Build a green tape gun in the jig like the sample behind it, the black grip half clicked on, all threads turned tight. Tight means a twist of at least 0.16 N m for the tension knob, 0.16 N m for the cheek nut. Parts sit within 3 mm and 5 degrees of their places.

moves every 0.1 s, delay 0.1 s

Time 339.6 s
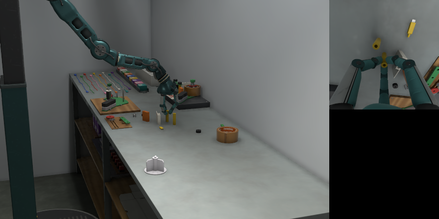C516 R502670830500600500400500503009t500487652i511506652m489506652e422593819

R482492533500494500500
R474490545500492500500
R468488552499491500500
R465487554499491500500
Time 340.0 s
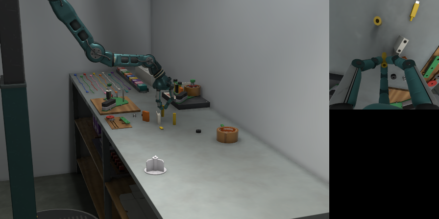C516 R494667845501600499400501494009t500487652i511506652m489506652e413598824

R462487555500491501500
R461487554500491501500
R459487552500490501500
R458487550500490501500
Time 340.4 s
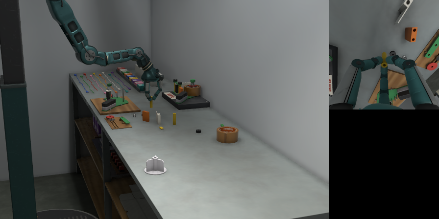C516 R478661868501600498402501481009t500487652i511506652m489506652e404600830

R456487550500490501500
R454487549500490500500
R453487547500491500500
R452487545500491501500
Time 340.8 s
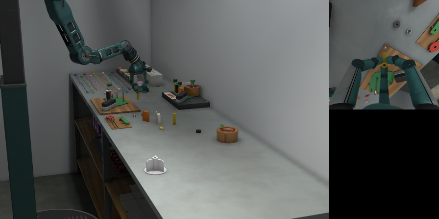C516 R459655888501600498406501467009t500487652i511506652m489506652e396601835

R452486544500490501500
R450487542500490501500
R450486540500490501500
R451487538500491501500
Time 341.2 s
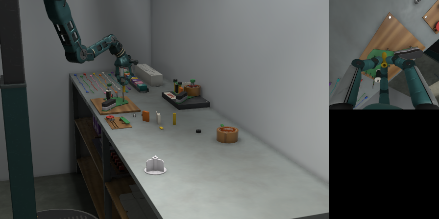C516 R438650906501600498411500454009t500487652i511506652m489506652e390600842

R460491529500493500500
R472497519500495500500
R485502510
R495505504500499501500
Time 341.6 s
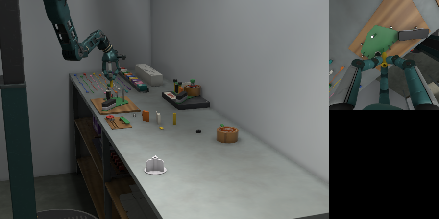C516 R422647917502600497416500446009t500487652i511506652m489506652e386599847

R500505500
hold
R500501500501500500500
R500501500
